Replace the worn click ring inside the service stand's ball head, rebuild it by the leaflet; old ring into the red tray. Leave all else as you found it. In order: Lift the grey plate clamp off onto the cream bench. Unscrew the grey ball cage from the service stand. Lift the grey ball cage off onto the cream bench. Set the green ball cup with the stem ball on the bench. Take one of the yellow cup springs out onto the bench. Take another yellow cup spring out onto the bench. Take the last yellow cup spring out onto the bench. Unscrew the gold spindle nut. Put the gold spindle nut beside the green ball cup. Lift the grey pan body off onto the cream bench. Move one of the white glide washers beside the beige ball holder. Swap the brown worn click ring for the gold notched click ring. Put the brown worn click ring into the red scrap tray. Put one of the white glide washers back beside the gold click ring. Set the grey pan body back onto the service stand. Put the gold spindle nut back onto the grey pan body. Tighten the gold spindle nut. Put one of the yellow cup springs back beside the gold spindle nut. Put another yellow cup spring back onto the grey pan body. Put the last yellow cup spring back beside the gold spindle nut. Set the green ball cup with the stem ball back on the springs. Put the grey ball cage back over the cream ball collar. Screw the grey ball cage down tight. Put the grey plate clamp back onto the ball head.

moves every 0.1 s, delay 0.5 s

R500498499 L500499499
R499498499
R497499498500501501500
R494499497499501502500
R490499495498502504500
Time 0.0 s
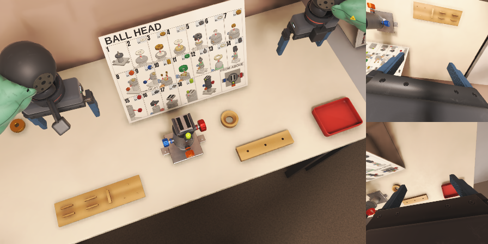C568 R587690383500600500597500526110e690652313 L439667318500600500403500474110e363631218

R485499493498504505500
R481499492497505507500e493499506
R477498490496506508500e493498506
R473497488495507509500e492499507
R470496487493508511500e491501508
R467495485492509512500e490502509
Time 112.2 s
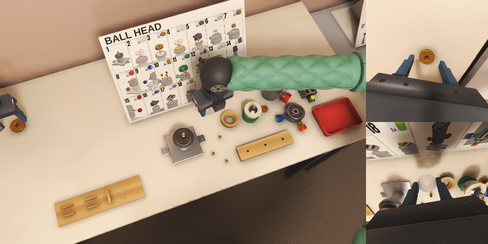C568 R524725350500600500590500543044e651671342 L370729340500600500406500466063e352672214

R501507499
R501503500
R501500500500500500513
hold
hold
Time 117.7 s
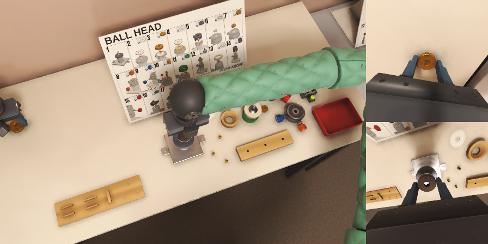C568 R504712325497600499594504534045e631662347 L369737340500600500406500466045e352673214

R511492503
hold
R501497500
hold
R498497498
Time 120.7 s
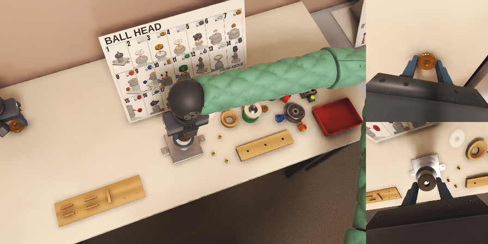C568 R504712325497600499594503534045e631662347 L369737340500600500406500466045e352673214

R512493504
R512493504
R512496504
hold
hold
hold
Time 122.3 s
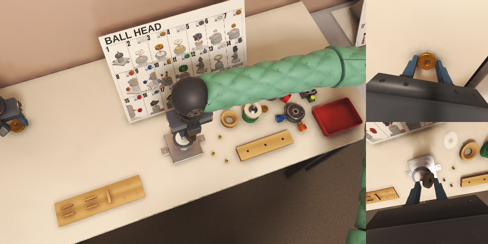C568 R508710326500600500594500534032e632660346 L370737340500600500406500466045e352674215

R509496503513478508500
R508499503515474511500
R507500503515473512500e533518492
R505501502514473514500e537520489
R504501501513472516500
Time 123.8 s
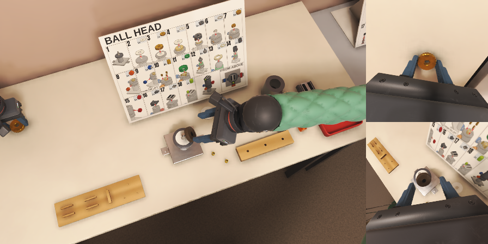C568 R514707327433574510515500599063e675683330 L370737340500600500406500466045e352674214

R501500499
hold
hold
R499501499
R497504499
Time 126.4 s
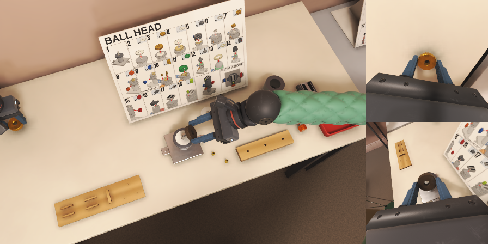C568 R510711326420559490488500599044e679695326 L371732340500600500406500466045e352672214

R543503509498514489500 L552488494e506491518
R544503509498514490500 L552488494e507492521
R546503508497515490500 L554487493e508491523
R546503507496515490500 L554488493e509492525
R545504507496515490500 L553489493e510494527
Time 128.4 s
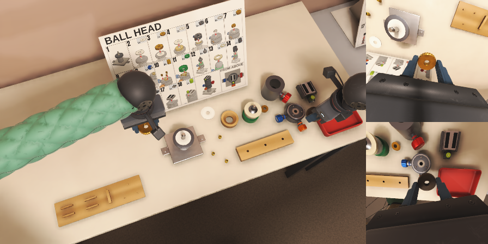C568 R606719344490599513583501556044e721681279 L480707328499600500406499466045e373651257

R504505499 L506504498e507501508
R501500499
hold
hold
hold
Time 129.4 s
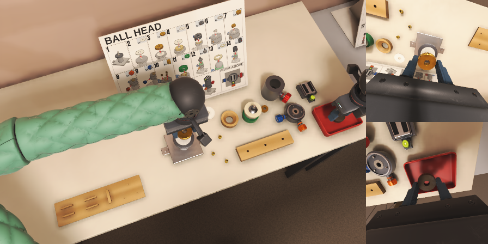C568 R625727346499600500593501536044e725683269 L505708325500600500406500466045e389647275

R499498499 L499498498
R498497499 L498499498
R498497499
hold
hold
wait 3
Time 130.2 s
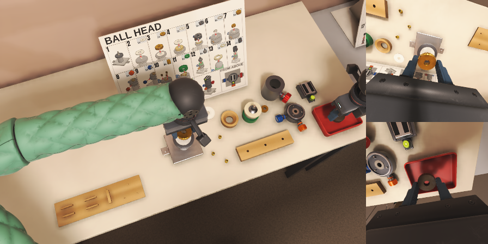C568 R625727346499600500593501536044e725683270 L504709325500600500406500466045e388647274

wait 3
L499499499
L500501498
L500503498
L499503499
L499503499
L499504499
L500504498
L500504498
L499503499
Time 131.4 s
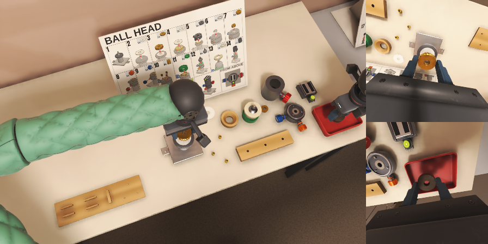C568 R625727346499600500593501536044e725683270 L504710325500600500406500466045e388647274

L499503499
L499503499
L500503499
L500503499
L499504498
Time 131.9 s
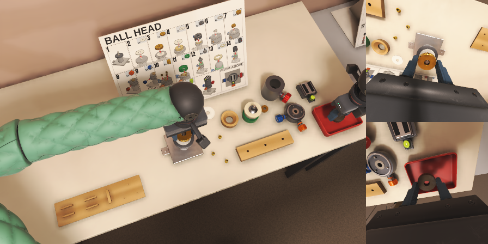C568 R625727346499600500593501536044e725683270 L504713325500600500406500466045e388649275

L499504499
L500504499
L500503499
L499503499
L499502499
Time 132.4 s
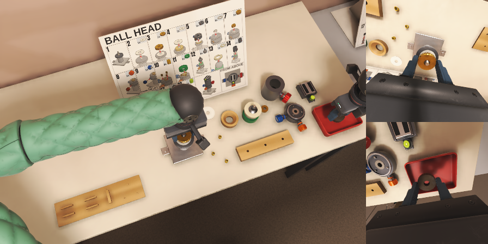C568 R625727346499600500593501536044e725683270 L504716325500600500406500466045e388650276

hold
hold
L500498498500500500513
hold
L499499499
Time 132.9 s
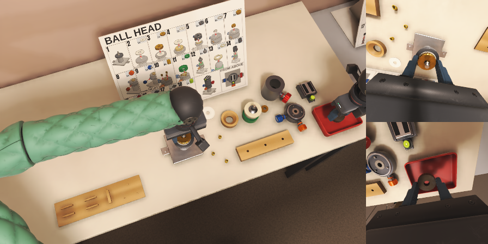C568 R625727346499600500593501536044e725683270 L504718325500600500406500466045e388652276

hold
L499498499
L500491499
L499483498e502491499
L490478493
L479477488
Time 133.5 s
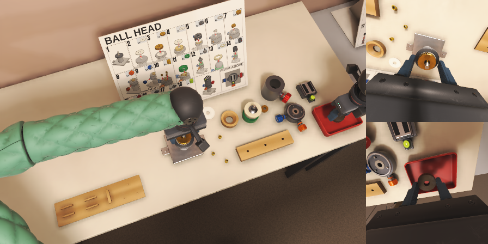C568 R625727346499600500593501536044e725683270 L504719325500600500406500466058e388652276

L469479483
R499498499500500499500 L464484480
R505505501 L462489478e474503466
R512513504 L459491477500500500487e474504462
R510515502 L460495477e474508461
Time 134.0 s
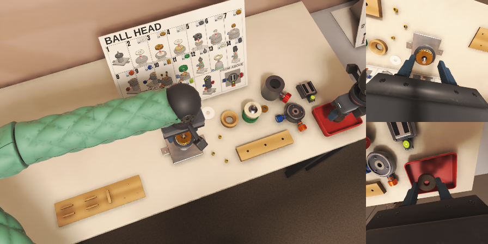C568 R625727346499600500593501536044e725683270 L501712323500600500406500466058e387649273

R503514500 L460498477
R500510499 L460501478
R499506499 L463503480
R499502499 L474506485
R500501499500500500512 L483509490
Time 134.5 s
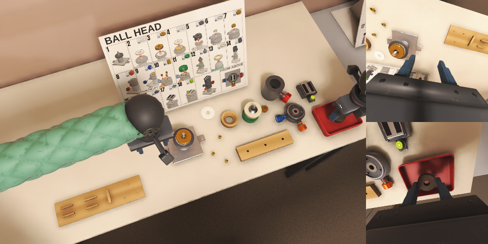C568 R628731347500600500593500536044e726683268 L481705312500600500406500466058e372649253

L492506495
hold
L499499499
hold
R499498499
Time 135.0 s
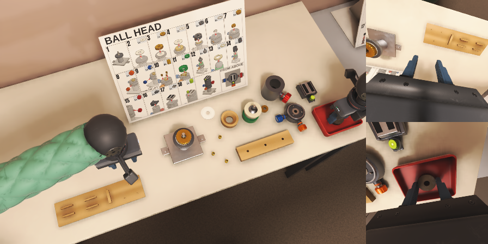C568 R628735347501600500593499536044e726684268 L463707302500600500406500466045e359656232

hold
L500499499
hold
hold
hold
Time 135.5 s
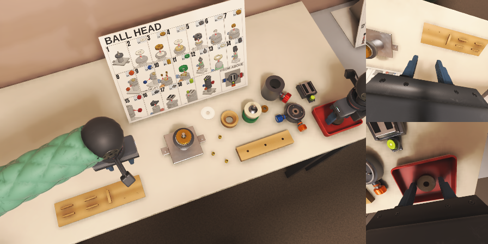C568 R628736347500600500593500536056e726684267 L462708302500600500406500466045e358658229

R499486499
R496474499500500500507
R477471500
R457473501e480494543 Le501500503
R443477503e473492554
R439482503500501500500e468494557
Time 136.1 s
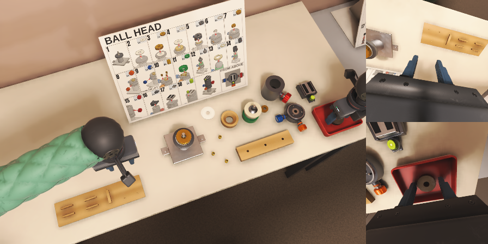C568 R628736347500600500593500536056e726684267 L462708302500600500406500466045e358657230

R437486502e463493558
R437488502
R439490502
R438492501
R437493502e449493550
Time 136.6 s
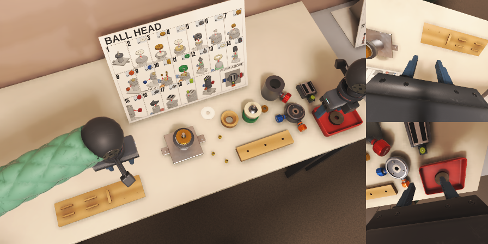C568 R613723348500600500593500536063e719681282 L462709302500600500406500466045e358657230

R437495502
R436496502
R438499502
R438503502500501501500e443498536
R438508502
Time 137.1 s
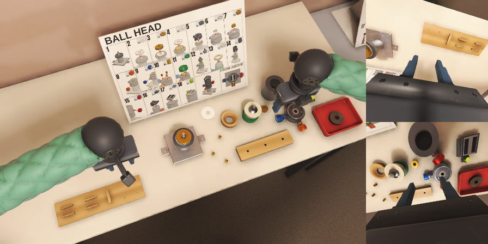C568 R578717350500600500594500535063e697678312 L462709302500600500406500466045e358657230

R445518502
R455528502
R474530501
R492525500
R502514499
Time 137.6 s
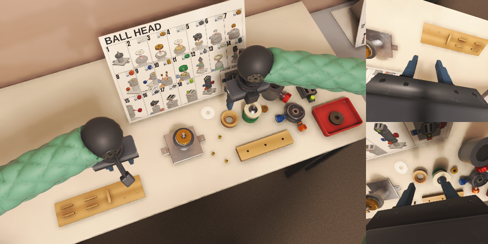C568 R544717351500600499594500534063e667675334 L462709302500600500406500466045e358657230

R503505499
R501500500501500500500
hold
hold
hold
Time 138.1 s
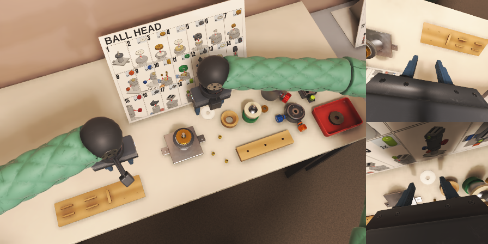C568 R523730353500600499594500534063e649681343 L461709302500600500406500466045e358657230

hold
hold
R502499499
R503499499
hold
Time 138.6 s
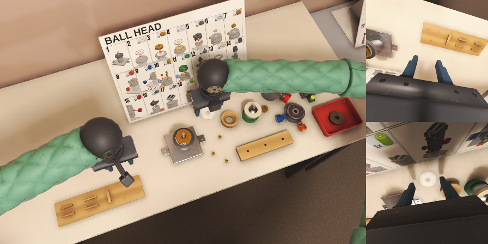C568 R523732353500600500594500534063e649682343 L461709301500600500406500466045e358657229

R502499500
hold
hold
R501505499
R501511499
R501512499e499506501
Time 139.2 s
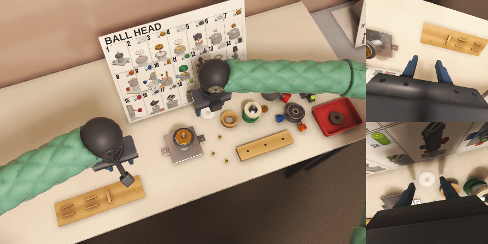C568 R524732352500600500594500534063e650682343 L461709301500600500406500466045e358657229

R501509500
R501505499
R502501499500500500478
R501499499
hold
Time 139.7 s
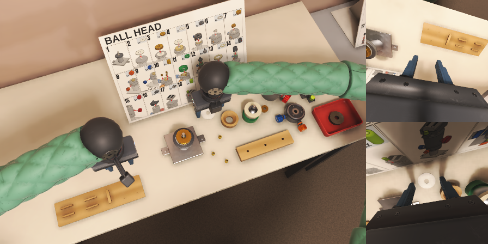C568 R524736353500600500594500534063e650683343 L461709301500600500406500466045e358657229

hold
hold
hold
hold
hold
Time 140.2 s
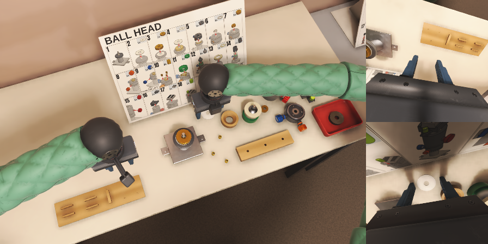C568 R524737353501600500594499534053e650684343 L461709301500600500406500466045e358657229

R501499499
hold
hold
hold
R501499500500500500513
hold
R501499499
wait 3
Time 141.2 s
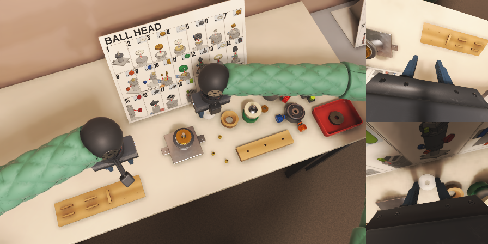C568 R524737352500600500594500534041e650684343 L461709301500600500406500466045e358657229

hold
R501500500
R502501500
hold
R501500499500500500487
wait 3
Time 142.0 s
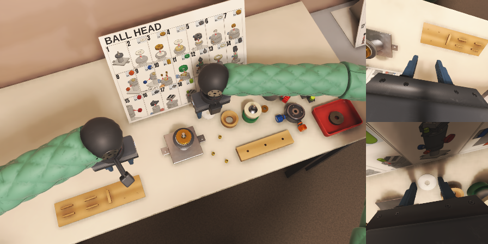C568 R524737353500600500594500534054e650684343 L461709301500600500406500466045e358657229

hold
hold
R501491499
R501481498
R497468494
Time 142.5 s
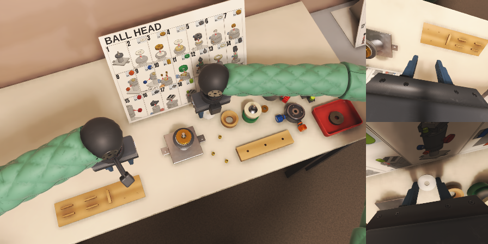C568 R524738353500600500594500534044e650684343 L461709301500600500406500466045e358657230

R493461489
R486460479e482481506
R479464470e476481507
R475467465e472482508
R475472463
R474474463
R477483466
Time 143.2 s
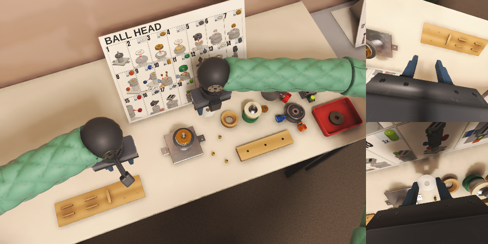C568 R523726350500600500594500534044e648679343 L461709301500600500406500466045e358657229

R485494476
R492504486
R497506494
R500502498
hold
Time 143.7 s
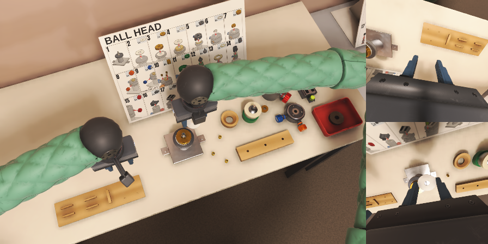C568 R509709332500600500594499534044e633668347 L461709301500600500406500466045e358657230

R501499498
hold
hold
hold
R501500500
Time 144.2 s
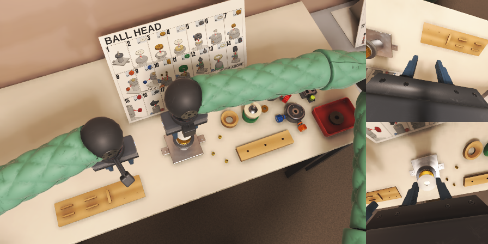C568 R504709325500600500594500534044e627667348 L462709302500600500406500466045e359657230

R501501500
R500502499
R501503499
R501503499
R501503499
R501503499
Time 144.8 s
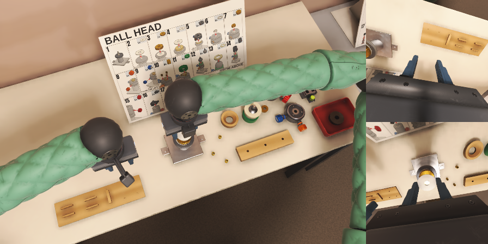C568 R504710325500600500594500534044e627668349 L461709301500600500406500466045e358657230

R501504499
R501504500
R501503499
R501503499
R501504499
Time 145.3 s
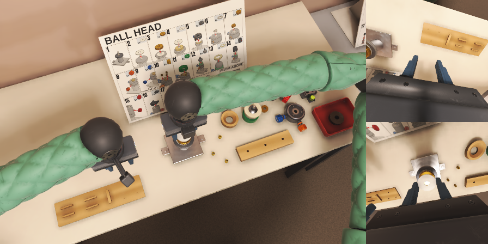C568 R504712325500600500594500534044e626669349 L461709301500600500406500466045e358657230

R501504499
R502503499
R502502499
R501501499
hold
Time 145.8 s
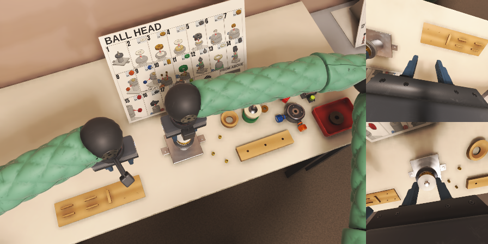C568 R504715325500600500594500534044e627670349 L461709301500600500406500466045e358657230

hold
R501499499500500500514
hold
hold
hold
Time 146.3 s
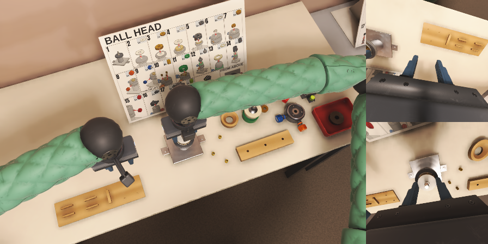C568 R504717325500600500594500534044e627672349 L461709301500600500406500466045e358657230

R502493500 L502497500498496499500
R502482500e499490499 L504495500493490498500
R514478503500497501521 L506496500488482494500
R535484509500491501500 L509498501483474489500
R552492514500487501500 L513499503480468485500e498512503
R559498517499486501500 L515500505480465481500e495516495
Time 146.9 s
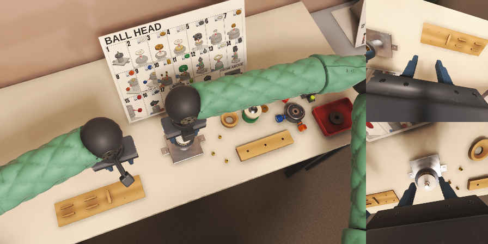C568 R504717325500600500594500534058e627672349 L461709301500600500406500466045e358657230

R558501516499486501500 L515501507483465478500e490522484
R558503516500486500500 L513501509486464475500e488528476
R558504515500485500500 L513501510489464473500e486531468
R559506516499485500500 L513501512493463472500e486531461
R560507517499486500500 L513502514497463471500e487529456
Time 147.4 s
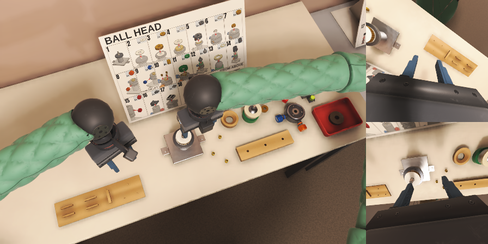C568 R517710329499600500589501545079e642669345 L465708303521595478427501432045e359659232

R559508517499486500500 L511502515501465472500
R559509516500485500500 L507503513504470477500
R558510516500486501500e540509463 L504505510504478483500
R557513516499486500500e538507463 L503504505504487490500
R555515516499486500500e532506465 L502502502502494496500
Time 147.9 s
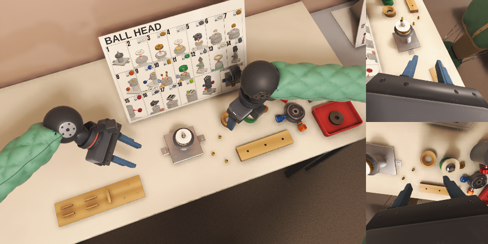C568 R549712338498600498574503568079e675676330 L472709308573567490486500401045e352673216

R544515512500489500500
R528515507500493500500
R513512503
R505506501
hold
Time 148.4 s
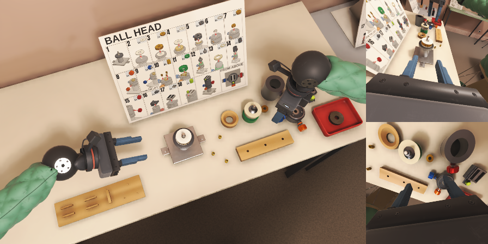C568 R581718347497600496553505585079e700681308 L476712314588536531533500406045e349683199

R500499499
hold
hold
hold
hold
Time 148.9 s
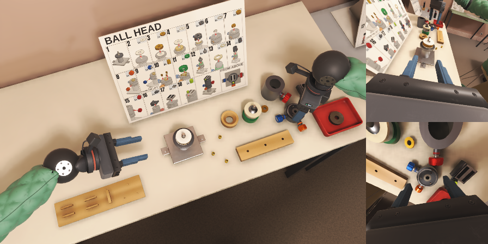C568 R595725351498600495542506590079e709684298 L476712315588535533535500406045e349683199

hold
R498499499
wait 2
R500498499
hold
R500500499
R500505499
R500511499
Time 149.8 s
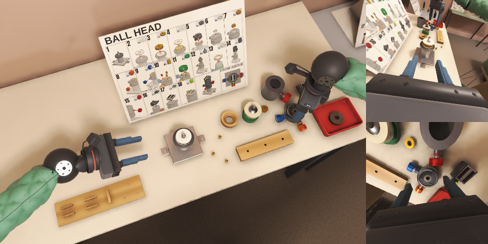C568 R594725351498600495542505590079e708684299 L476712315588535533535500406045e349683199

R500515500
R501517500
R501513499
R500509499501499500500
R500504499
R500500499500500500476
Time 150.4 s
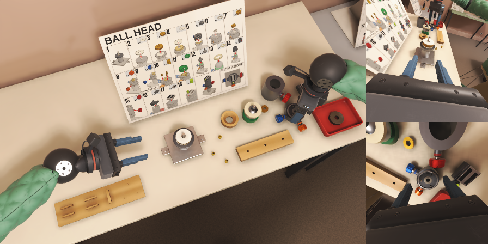C568 R594729351498600495542505590079e708685299 L476712315588535533535500406045e349683199

hold
hold
hold
hold
R500499499500500500493
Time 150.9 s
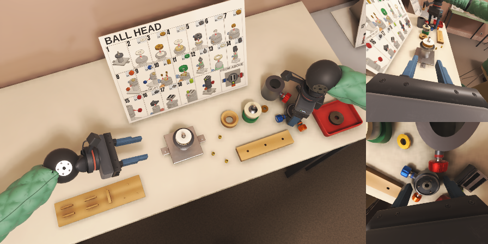C568 R595735351498600496542505591079e709687298 L476712315588535533535500406045e349683199

hold
R500499499500500500504
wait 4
R500493499
R500486499
R500478499
R497473498
R486472495
R474475492e481492524
R467480490501500499500e477491527
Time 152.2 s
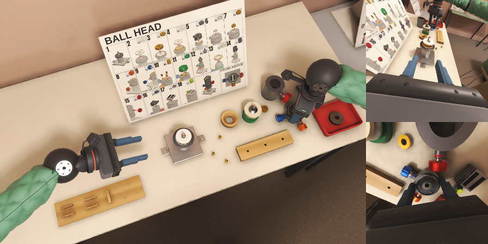C568 R595733351498600495542505591061e709687298 L476712315588535533535500406045e349683199

R463483488
R462485487
R462486488
R462488487
R463489488501500500500e467493528
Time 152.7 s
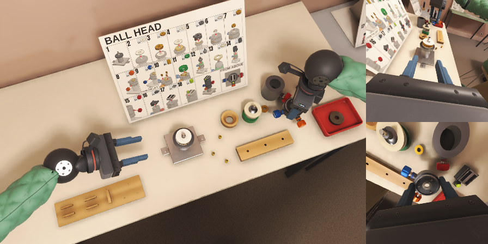C568 R587721349498600495542505591061e705683303 L476712315588535533535500406045e349683199

R462489488e467491527
R463489488
R462490488
R462491488
R462492487501500500500
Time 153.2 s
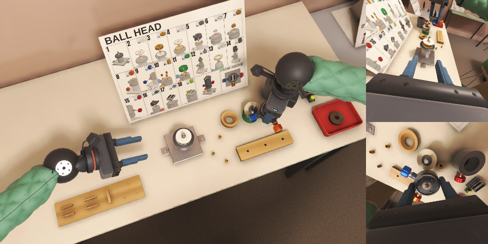C568 R566714343499600496542504591061e690680318 L476712315588535533535500406045e349683199

R462491487
R462492488e459493520
R463493488e459493518
R462493488e458494517
R462494488501500500500e458496516
